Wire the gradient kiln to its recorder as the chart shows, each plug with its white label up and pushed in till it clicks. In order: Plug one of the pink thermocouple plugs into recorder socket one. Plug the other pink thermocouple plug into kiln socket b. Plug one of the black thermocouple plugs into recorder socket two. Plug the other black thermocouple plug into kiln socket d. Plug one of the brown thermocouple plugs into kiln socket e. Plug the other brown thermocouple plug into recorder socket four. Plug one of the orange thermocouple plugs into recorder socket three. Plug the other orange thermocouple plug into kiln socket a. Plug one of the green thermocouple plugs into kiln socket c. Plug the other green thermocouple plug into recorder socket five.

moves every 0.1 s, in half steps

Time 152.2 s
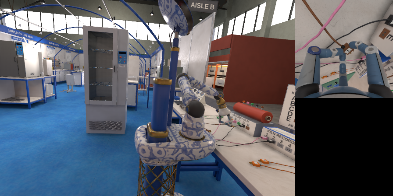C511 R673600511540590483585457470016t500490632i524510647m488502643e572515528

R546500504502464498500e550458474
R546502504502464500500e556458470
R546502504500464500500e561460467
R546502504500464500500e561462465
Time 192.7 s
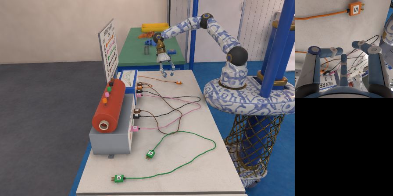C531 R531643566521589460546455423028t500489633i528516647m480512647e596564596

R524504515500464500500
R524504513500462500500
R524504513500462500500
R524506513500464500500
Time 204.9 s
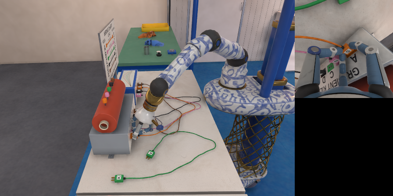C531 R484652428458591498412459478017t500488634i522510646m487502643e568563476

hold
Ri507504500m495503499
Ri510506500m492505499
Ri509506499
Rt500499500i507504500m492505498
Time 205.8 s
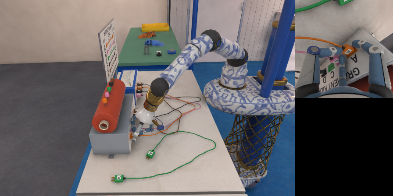C531 R484652428458591498412459478031t500488634i530514646m476507641e569563476

Ri498499500m492508504
Rm495508504
Rm497508504
Rm500508503
Rm501507501
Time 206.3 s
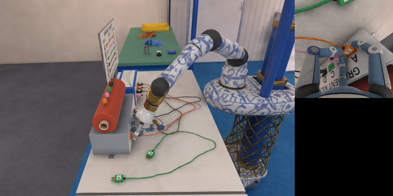C531 R484652428458591498411459479031t500488634i528513646m475509645e569563476

R496498502m503507499
R500492500m503506498
R508482500m502506497
R520470500500496500500m499505497
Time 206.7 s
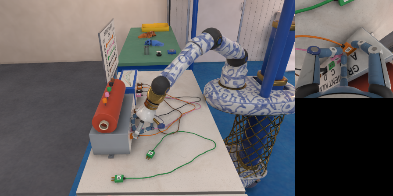C531 R486649428458591498412459478030t500488634i528513646m479513641e570561476

R530466501500490500500m496500499
R532470501500480500500i500501501m499497503
R526480499500472502500i500502501m504496503
R522486493500466502500m505498502
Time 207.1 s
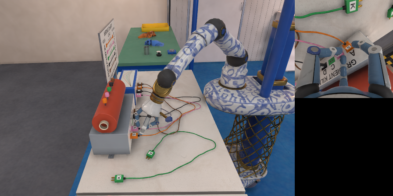C531 R492644428458590491417457464030t500488634i529515647m478511643e574552480

R520492488498464500500i499501500m503500503
R518496484498464500500i499501500
R514500480498466500500
R511502478498464500500
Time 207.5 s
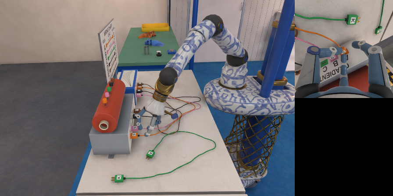C531 R495643423461590479429456445029t500487634i528516647m480511646e572549485

R509506478498464498500
R505506476496464498500
R505506476496466500500
R503508476496466500500
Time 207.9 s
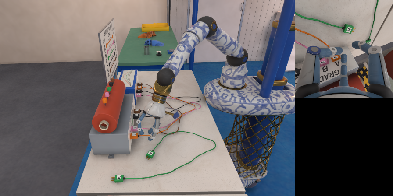C531 R497645418468589468446456429029t500487634i528516647m480511646e567551490

R503508476498464500500
R501508476498464500500
R503506478496468500500
R504506482496472498500
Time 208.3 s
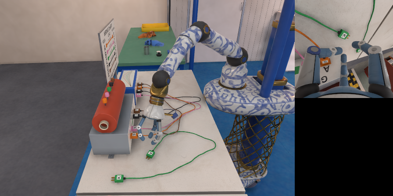C531 R498647412478589460465455418029t500487634i528516647m480511646e561557494

R502506484498478498500
R500504488498484500500
R500502494498490500500
hold
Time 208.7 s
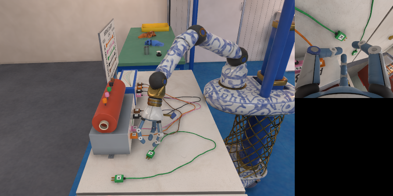C531 R498647410483589457473454415029t500487634i528516647m480511646e557561495

hold
hold
R502506500
R502512500
R504520500
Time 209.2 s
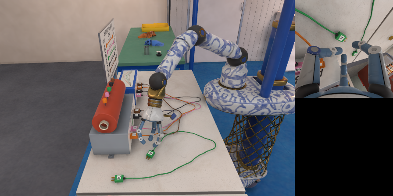C531 R499649410483589457473454416029t500487634i528516647m480511646e557562495

R504528502
R504538504
R504544502
R502542500
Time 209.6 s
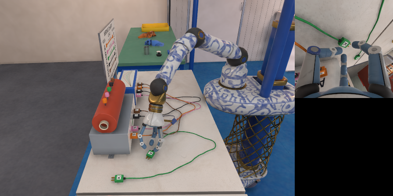C531 R499656410483589457473454416029t500487634i528516647m480511646e556565494

R502534500
R500524502
R500516502
hold
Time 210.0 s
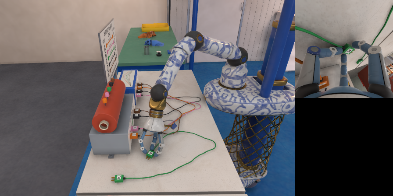C531 R500662410483589457473454416029t500487634i528516647m480511646e554568494

hold
hold
hold
Ri492495500m508496501
Ri491495501m516491492
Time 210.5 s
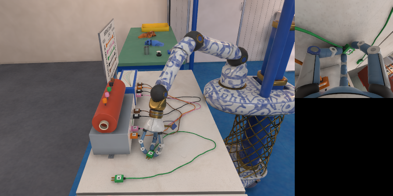C531 R500662410483589457473454416024t500487634i524514647m484510647e554568494

Ri483490493m516491491
Ri483491492m508496500
Rt500501500i483492493m517493490
Ri485495494
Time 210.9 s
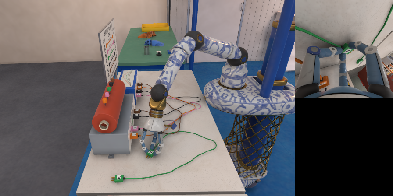C531 R500662410482589457473454416018t500487635i523509646m487503645e555567494

R500504500i485497495m518494487
Rm517495489
hold
hold
